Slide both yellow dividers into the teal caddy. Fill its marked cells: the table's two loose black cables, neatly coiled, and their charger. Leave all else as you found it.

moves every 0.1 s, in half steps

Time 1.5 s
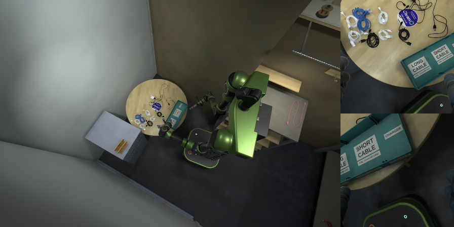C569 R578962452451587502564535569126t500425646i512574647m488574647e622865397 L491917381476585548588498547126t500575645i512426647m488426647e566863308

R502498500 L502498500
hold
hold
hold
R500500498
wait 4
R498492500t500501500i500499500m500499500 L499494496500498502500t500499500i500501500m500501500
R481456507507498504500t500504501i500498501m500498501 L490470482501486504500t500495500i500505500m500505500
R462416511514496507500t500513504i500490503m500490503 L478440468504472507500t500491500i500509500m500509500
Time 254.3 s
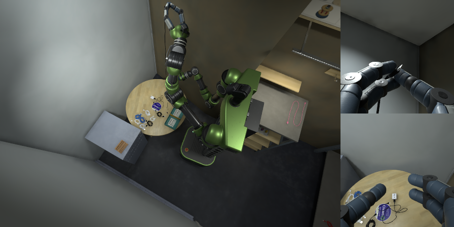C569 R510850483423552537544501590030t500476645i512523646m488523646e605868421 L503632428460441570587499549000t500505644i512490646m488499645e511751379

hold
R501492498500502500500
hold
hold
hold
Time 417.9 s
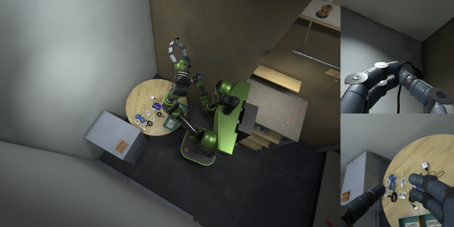C569 R522870470419557510546553571031t500475645i512524647m488524647e608903419 L508666408458439567585500553000t500505646i512497647m488497647e505784373

R501444498e499446502 L503444495e498448499
R501446498e500448500 L501446496e498450499
R501444498e499448502 L501446496e498448499
R501446498e498448500 L501448496e498450499
R500446498e498448500 L503448495e498450499
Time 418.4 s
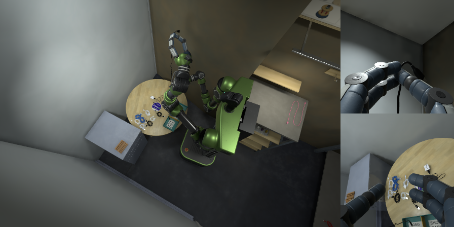C569 R522859470419557510546553571031t500475645i512524647m488524647e608892419 L508655408458439567585500553000t500505646i512497647m488497647e505773373

R499448496e500446500 L503448495e498450499
R501444496e498446500 L503444495e498448499
R501444496e500446500 L503444495e498448499
R501444498e500446500 L503446495e498448499
R501444498e499446502 L503444495e498446499
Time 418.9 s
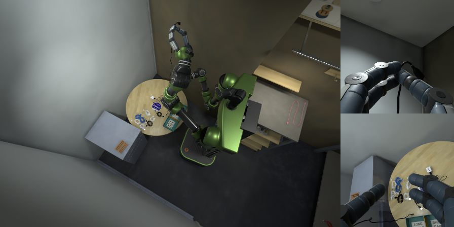C569 R522848470419557510546553571031t500475645i512524647m488524647e608881419 L508643408458439567585500553000t500505646i512497647m488497647e505762373

R501444498e499446502 L501444496e498448499
R501446498e498446500 L501444496e498448499
R501444498e499446502 L503444495e498446499
R501446498e500446500 L503446495e498448499
R501446498e500446500 L503446495e498450499
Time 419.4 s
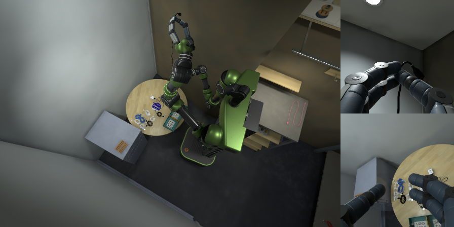C569 R522836470419557510546553571031t500475645i512524647m488524647e608870419 L508632408458439567585500553000t500505646i512497647m488497647e505750373

R501444498e500446500 L503446495e498448499
R501442498e499446502 L503444495e498446499
R501444498e500446500 L503446495e498448499
R501446496e500446500 L503446495e498448499
R501446496e500446500 L503446495e498450499
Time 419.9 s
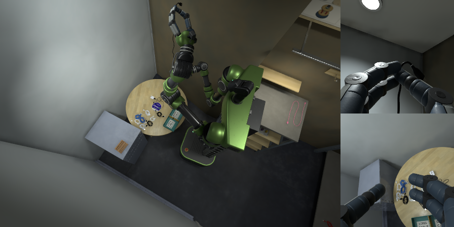C569 R522825470419557510546553571031t500475645i512524647m488524647e608858419 L508621408458439567585500553000t500505646i512497647m488497647e505739373

R501444496e499446502 L501444496e498446499
R501444498e499446502 L501444496e498448499
R501444498e499446502 L503444495e498448499
R501446498e500446500 L503446495e498450499
R503444497e500446500 L503446495e498448499
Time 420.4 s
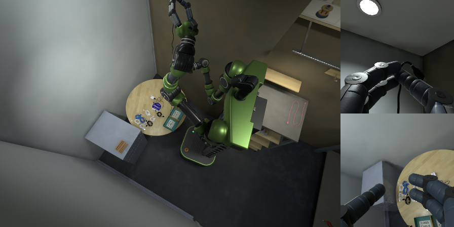C569 R522815470419557510546553571031t500475645i512524647m488524647e608847419 L508611408458439567585500553000t500505646i512497647m488497647e505728373

R503444497e500446500 L503446495e498448499
R503444497e499446502 L503444493e498446499
R501446496e498446500 L503446493e498450499
R501450496e501446498 L503450493e496454499
R501458496e504448493 L503460495e496462501
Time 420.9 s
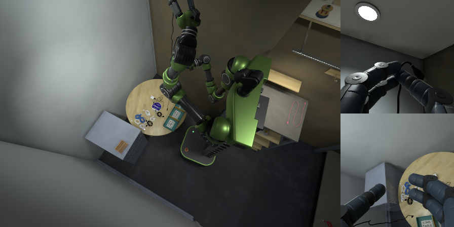C569 R522803470419557510546553571031t500475645i512524647m488524647e608836419 L508598408458439567585500553000t500505646i512497647m488497647e505717373

R501468498e503458493 L501468496e496470501
R501478498e501472498 L501478496
R501486498
L503492495
hold
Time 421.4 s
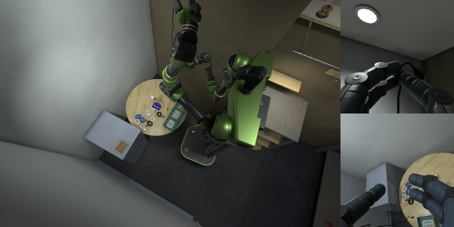C569 R522799470419557510546553571031t500475645i512524647m488524647e608830418 L508594408458439567585500553000t500505646i512497647m488497647e505713373

hold
hold
hold
hold
hold
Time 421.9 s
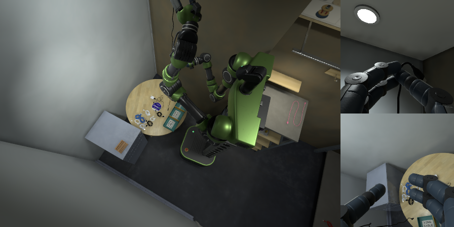C569 R522798470419557510546553571031t500475645i512524647m488524647e608830418 L508594408458439567585500553000t500505646i512497647m488497647e505712373

hold
hold
hold
hold
hold
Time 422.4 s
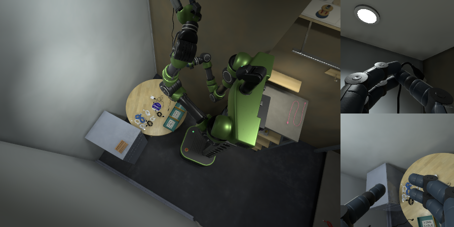C569 R522798470419557510546553571031t500475645i512524647m488524647e608830418 L508594408458439567585500553000t500505646i512497647m488497647e505712373

hold
hold
hold
hold
hold
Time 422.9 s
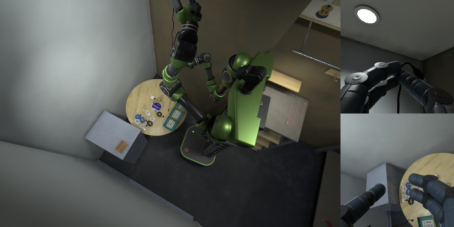C569 R522798470419557510546553571031t500475645i512524647m488524647e608830418 L508594408458439567585500553000t500505646i512497647m488497647e505712373

hold
hold
hold
hold
hold
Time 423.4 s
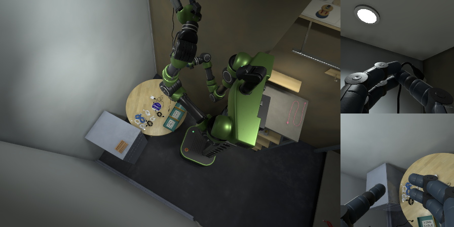C569 R522798470419557510546553571031t500475645i512524647m488524647e608830418 L508594408458439567585500553000t500505646i512497647m488497647e505712373

hold
hold
hold
hold
hold
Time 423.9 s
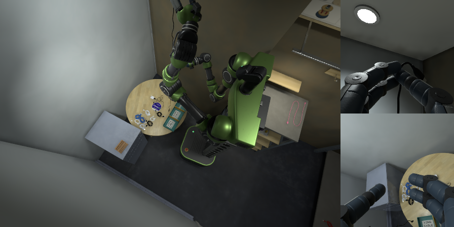C569 R522798470419557510546553571031t500475645i512524647m488524647e608830418 L508594408458439567585500553000t500505646i512497647m488497647e505712373

hold
hold
hold
hold
hold
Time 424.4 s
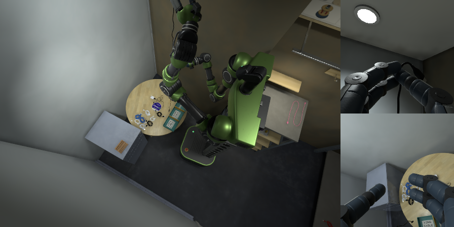C569 R522798470419557510546553571031t500475645i512524647m488524647e608830418 L508594408458439567585500553000t500505646i512497647m488497647e505712373

B496503504
B488510512
B476520524
B465528534
B457534542
